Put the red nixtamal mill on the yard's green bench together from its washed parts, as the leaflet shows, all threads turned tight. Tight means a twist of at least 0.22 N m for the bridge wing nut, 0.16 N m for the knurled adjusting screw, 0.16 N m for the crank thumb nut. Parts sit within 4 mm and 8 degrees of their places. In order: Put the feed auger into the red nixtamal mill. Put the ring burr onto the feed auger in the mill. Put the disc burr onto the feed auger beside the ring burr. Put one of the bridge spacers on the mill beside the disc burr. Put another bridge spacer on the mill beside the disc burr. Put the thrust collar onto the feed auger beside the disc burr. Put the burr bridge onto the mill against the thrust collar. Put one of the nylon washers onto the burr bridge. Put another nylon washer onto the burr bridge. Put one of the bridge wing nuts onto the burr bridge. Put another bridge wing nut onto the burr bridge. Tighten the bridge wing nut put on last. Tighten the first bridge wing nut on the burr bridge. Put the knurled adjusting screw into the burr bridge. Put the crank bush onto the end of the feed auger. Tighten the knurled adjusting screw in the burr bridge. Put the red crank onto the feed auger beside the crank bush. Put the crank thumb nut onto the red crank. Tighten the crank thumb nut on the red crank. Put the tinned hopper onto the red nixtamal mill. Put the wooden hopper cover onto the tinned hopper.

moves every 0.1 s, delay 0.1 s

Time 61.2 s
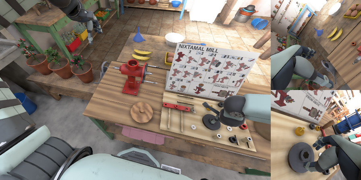C555 R605635301500600500590500545047t513509604i520569605m505569605r492534555e607535260 L455563374500600500476500403081t513510603i518411604m503411605r489410602e413522294

R499513499
R499511498
R500507499
hold
R500500499
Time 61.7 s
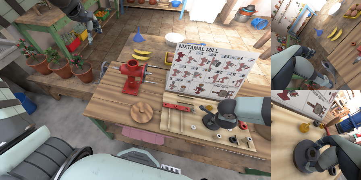C555 R605641301500600500590500545047t513509604i520569605m505569605r492534555e607539264 L455563374500600500476500403081t513510603i518411604m503411605r489410602e412522294

hold
Rt500503500i500498500m500499500
Rt500506500i500495500m500495500
Ri500495500
Rt500505500i500495500m500495500
Rt500504500i500495500m500496500
Ri500495500m500496500
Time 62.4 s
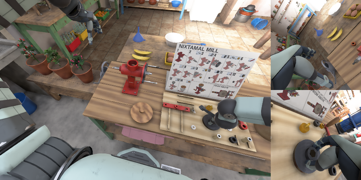C555 R605641301500600500590500545037t513515604i520564605m505564605r492534555e607539264 L455563374500600500476500403081t513510603i518411604m503411605r489410602e413522294

Rt500503500i500499500m500496500
Rt500503500m500496500
Rt500503500m500496500
Rt500501500m500501500
Rt500510498i499493499m500495499r500500499
Rt502522493i499487497m499489496r500500497
Rt503530488i498482495m499485494
Rr500500498
R500499499500500499500t503529488i498482495m500485494r500500498
Rr500500498
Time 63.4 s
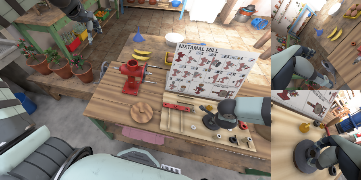C555 R605641301500600500590500544025t513521604i520561605m505558605r492534553e607539264 L455563374500600500476500403081t513510603i518411604m503411605r489410602e412522294

Rt502529488r500500498
hold
Rr500500498
hold
R500499500
Rr500501498
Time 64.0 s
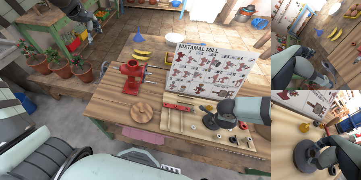C555 R605641301500600500590500544025t514521604i520561605m506558605r492534549e607539265 L455563374500600500476500403081t513510603i518411604m503411605r489410602e413522294

hold
hold
R498482501500501501500
R495467503499502503500r500501499
R487465510497504508500
R480471516495506513500
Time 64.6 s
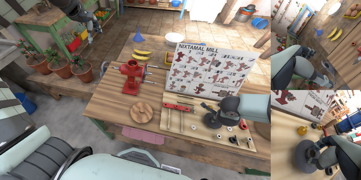C555 R603633302497600498591504542025t512521604i520560605m506558605r492536547e605532260 L455563374500600500476500403081t513510603i518411604m503411605r489410602e412522293

R477477520494507516500e497494498
R477482521494507517500e497499503
R478486519495507517500
R478487519495507516500
R478487518496508516500
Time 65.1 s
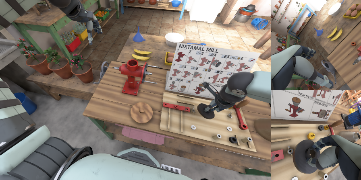C555 R590623312467594490589535528025t512521604i520560605m506559605r492536546e603531261 L455563374500600500476500403081t513510603i518411604m503411605r489410602e412522293

R477487519496508517500
R477489519496507517500
R477489519497507517500
R478490518498507517500
R478490518498508517500
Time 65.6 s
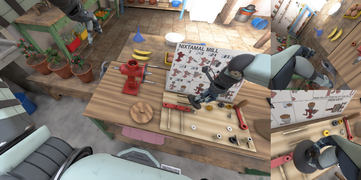C555 R577617323438578490577563512025t512521604i520560605m506559605r492536546e602533266 L455563374500600500476500403081t513510603i518411604m503411605r489410602e412522293

R478491517498508517500
R478491517499507517500
R477492517500507517500t505529488i498483495
R477492517500508517500
R477492517501508518500
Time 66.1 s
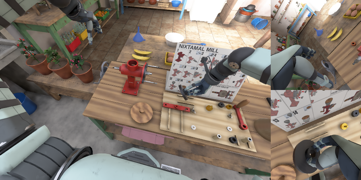C555 R564613333416554499554584501025t512521604i520560605m506559605r492536546e603540270 L455563374500600500476500403081t513510603i518411604m503411605r489410602e412522293

R477492517501507518500
R477493516501507517500
R476494516502508517500
R476494517502508518500
R475493517502508517500
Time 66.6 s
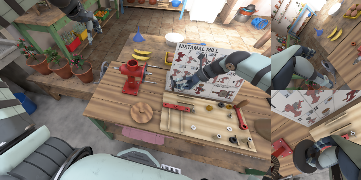C555 R552609343404527511527596497025t513522604i520560605m506559605r492536546e606549272 L455563374500600500476500403081t513510603i518411604m503411605r489410602e412522293

R471494516503507516500
R467495516503506514500
R466496512502504509500
R469497508
R481498503
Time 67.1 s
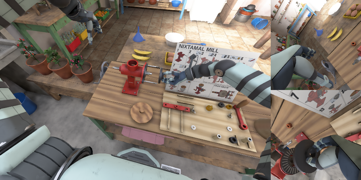C555 R534606353403501523500600499025t513522604i520561605m506559605r492536546e604561277 L455563374500600500476500403081t513510603i518411604m503411605r489410602e412522293

R493497500
R500498498500500501500
hold
hold
hold
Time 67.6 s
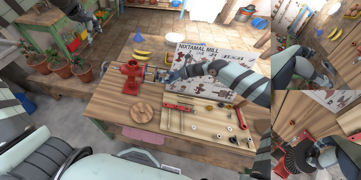C555 R531606354403500523500600499025t513522604i520561605m506559605r492536546e603561278 L455563374500600500476500403081t513510603i518411604m503411605r489410602e412522293

hold
hold
R500498498
hold
R500498498
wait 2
R494498499500500501500
R488498500499501502500
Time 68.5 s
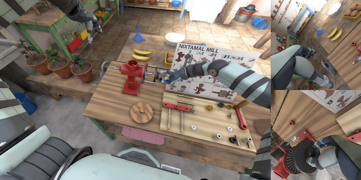C555 R531606354403500523500600499025t513522604i520561605m506559605r492536546e604561278 L455563374500600500476500403081t513510603i518411604m503411605r489410602e412522293

R485499501498501502500
R486499501498501502500
R491498501
R495498500500500501500
R497498499
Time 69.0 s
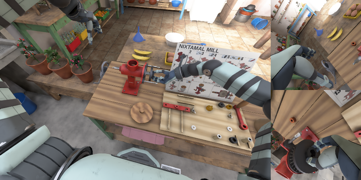C555 R525606355403498524497600496025t513522604i520561605m506559605r492536546e601563280 L455563374500600500476500403081t513510603i518411604m503411605r489410602e413522293

R497498499
R496498499
R495498500
Rm498484493
hold
